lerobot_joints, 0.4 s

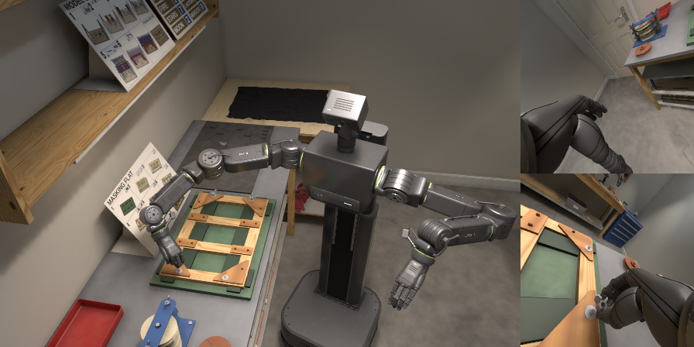R joints 93 55 -111 49 142 -74 -91, 567 -413 92, 0 0 -100, 29 96 0, 7, tips 13 29 104, 21 50 105, 5 48 105, -9 36 47, -18 35 43. L joints 156 94 -139 129 84 -71 23, 421 330 226, 0 0 -100, -96 26 0, 81, tips 13 10 103, 18 -89 104, 3 -90 105, -11 -90 102, -24 -88 86. Torso joints 722. Base. Camera 1271 390 1243, -68 -42 -60, -51 86 -3
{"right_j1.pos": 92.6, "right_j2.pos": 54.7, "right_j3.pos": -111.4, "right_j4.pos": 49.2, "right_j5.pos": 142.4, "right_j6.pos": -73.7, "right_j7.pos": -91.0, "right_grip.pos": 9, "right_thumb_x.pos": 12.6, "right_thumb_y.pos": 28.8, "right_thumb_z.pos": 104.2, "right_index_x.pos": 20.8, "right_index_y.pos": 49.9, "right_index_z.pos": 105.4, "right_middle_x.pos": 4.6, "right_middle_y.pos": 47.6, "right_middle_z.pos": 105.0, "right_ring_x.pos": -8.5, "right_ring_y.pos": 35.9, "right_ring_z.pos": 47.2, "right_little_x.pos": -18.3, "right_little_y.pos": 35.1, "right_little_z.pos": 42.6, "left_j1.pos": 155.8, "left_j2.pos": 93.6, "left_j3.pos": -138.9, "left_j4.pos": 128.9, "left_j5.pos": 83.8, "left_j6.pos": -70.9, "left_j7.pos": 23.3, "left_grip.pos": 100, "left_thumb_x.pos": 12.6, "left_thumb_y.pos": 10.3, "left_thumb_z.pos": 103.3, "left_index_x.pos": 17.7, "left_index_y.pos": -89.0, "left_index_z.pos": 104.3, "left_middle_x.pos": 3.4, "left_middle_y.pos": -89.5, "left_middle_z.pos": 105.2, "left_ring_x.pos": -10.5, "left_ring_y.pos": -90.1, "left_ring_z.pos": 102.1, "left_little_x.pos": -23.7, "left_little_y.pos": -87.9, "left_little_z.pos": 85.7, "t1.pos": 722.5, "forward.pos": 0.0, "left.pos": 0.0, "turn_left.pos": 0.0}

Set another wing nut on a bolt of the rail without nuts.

{"right_j1.pos": 91.6, "right_j2.pos": 54.0, "right_j3.pos": -111.2, "right_j4.pos": 48.2, "right_j5.pos": 142.3, "right_j6.pos": -73.2, "right_j7.pos": -91.7, "right_grip.pos": 0, "right_thumb_x.pos": 14.7, "right_thumb_y.pos": 38.7, "right_thumb_z.pos": 101.2, "right_index_x.pos": 18.7, "right_index_y.pos": 41.0, "right_index_z.pos": 102.3, "right_middle_x.pos": 4.6, "right_middle_y.pos": 46.2, "right_middle_z.pos": 104.5, "right_ring_x.pos": -9.0, "right_ring_y.pos": 35.4, "right_ring_z.pos": 46.9, "right_little_x.pos": -17.8, "right_little_y.pos": 34.4, "right_little_z.pos": 43.3, "left_j1.pos": 155.8, "left_j2.pos": 93.6, "left_j3.pos": -138.9, "left_j4.pos": 128.9, "left_j5.pos": 83.8, "left_j6.pos": -70.9, "left_j7.pos": 23.3, "left_grip.pos": 100, "left_thumb_x.pos": 12.6, "left_thumb_y.pos": 10.3, "left_thumb_z.pos": 103.3, "left_index_x.pos": 17.7, "left_index_y.pos": -89.0, "left_index_z.pos": 104.3, "left_middle_x.pos": 3.4, "left_middle_y.pos": -89.5, "left_middle_z.pos": 105.2, "left_ring_x.pos": -10.5, "left_ring_y.pos": -90.1, "left_ring_z.pos": 102.1, "left_little_x.pos": -23.7, "left_little_y.pos": -87.9, "left_little_z.pos": 85.7, "t1.pos": 722.5, "forward.pos": 0.1, "left.pos": 0.1, "turn_left.pos": 0.0}
